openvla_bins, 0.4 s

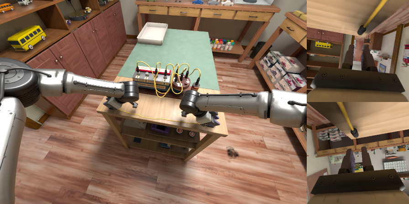R 281 87 521, 76 51 40, 21 -78 59, 20. L -231 2 585, -76 26 59, -19 78 -59, 21. Camera 531, 0 -60 -80

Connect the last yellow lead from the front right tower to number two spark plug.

127 129 130 126 129 126 56 128 130 130 127 127 131 58
